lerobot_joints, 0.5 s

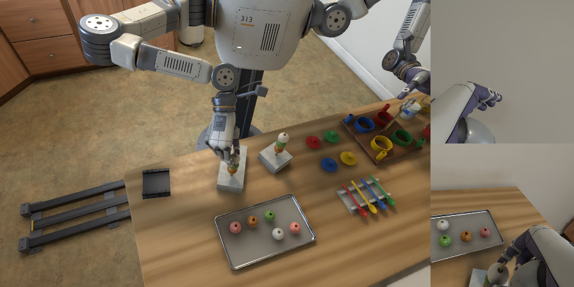R joints 99 36 -101 124 -130 76 -59, 514 -46 135, 10 35 -93, 95 -30 -1, 14, tips 15 27 125, 15 67 126, 7 44 67, -10 41 59, -21 41 54. L joints 28 132 -80 141 105 68 55, 371 443 295, 87 -48 -6, -46 -78 -42, 96, tips 15 12 123, 21 -106 124, 4 -106 125, -13 -107 122, -28 -104 102. Torso joints 620. Base. Camera 921 -95 755, -59 -1 -81, -9 99 5
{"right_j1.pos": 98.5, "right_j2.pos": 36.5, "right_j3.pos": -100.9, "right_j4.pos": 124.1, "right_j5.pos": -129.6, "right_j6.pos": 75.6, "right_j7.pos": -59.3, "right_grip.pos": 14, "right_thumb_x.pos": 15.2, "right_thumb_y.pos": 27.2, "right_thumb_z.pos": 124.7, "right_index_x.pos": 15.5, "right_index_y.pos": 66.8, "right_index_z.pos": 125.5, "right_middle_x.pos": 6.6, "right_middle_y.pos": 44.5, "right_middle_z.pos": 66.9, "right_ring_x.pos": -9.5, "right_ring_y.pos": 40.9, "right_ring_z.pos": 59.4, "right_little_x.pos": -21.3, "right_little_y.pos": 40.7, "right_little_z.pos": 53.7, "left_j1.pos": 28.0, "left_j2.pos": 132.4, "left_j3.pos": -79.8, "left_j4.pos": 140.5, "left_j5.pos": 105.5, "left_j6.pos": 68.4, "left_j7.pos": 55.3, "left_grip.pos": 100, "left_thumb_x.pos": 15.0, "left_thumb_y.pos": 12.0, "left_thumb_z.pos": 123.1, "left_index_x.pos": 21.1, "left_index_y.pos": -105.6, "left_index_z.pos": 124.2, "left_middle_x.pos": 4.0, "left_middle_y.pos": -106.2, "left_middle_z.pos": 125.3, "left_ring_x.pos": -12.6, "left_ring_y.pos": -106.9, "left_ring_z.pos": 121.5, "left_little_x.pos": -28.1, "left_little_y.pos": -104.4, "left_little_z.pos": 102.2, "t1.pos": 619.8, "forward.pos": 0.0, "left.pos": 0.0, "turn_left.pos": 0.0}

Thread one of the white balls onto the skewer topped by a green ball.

{"right_j1.pos": 99.6, "right_j2.pos": 37.0, "right_j3.pos": -100.0, "right_j4.pos": 124.2, "right_j5.pos": -127.9, "right_j6.pos": 75.3, "right_j7.pos": -60.7, "right_grip.pos": 22, "right_thumb_x.pos": 15.2, "right_thumb_y.pos": 21.1, "right_thumb_z.pos": 124.7, "right_index_x.pos": 15.3, "right_index_y.pos": 72.6, "right_index_z.pos": 125.6, "right_middle_x.pos": 6.6, "right_middle_y.pos": 44.5, "right_middle_z.pos": 67.9, "right_ring_x.pos": -9.6, "right_ring_y.pos": 40.6, "right_ring_z.pos": 60.0, "right_little_x.pos": -21.0, "right_little_y.pos": 40.7, "right_little_z.pos": 53.6, "left_j1.pos": 28.1, "left_j2.pos": 132.4, "left_j3.pos": -79.9, "left_j4.pos": 140.5, "left_j5.pos": 105.4, "left_j6.pos": 68.4, "left_j7.pos": 55.3, "left_grip.pos": 100, "left_thumb_x.pos": 15.0, "left_thumb_y.pos": 11.9, "left_thumb_z.pos": 123.1, "left_index_x.pos": 21.1, "left_index_y.pos": -105.6, "left_index_z.pos": 124.2, "left_middle_x.pos": 4.0, "left_middle_y.pos": -106.2, "left_middle_z.pos": 125.3, "left_ring_x.pos": -12.6, "left_ring_y.pos": -106.9, "left_ring_z.pos": 121.5, "left_little_x.pos": -28.1, "left_little_y.pos": -104.4, "left_little_z.pos": 102.2, "t1.pos": 619.9, "forward.pos": 0.0, "left.pos": 0.0, "turn_left.pos": 0.0}
